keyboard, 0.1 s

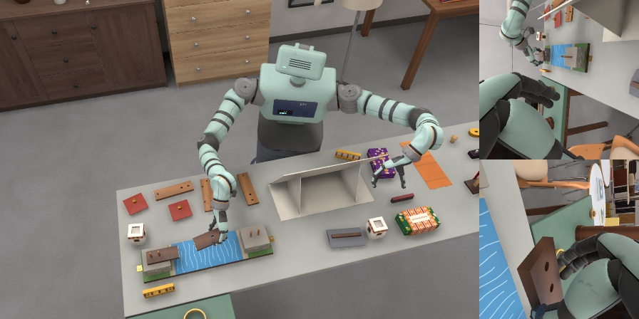R -90 1298 702, -48 86 -16, 39 5 -92, 44, tips 13 12 104, 18 69 105, 3 67 105. L 512 1110 795, -1 85 -53, 99 -6 -12, 81, tips 12 9 104, 18 -87 104, 4 -88 105. Base. Camera 1445, 0 78 63, 100 0 0

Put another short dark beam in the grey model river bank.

R> d12 w3 e1 l1 x15
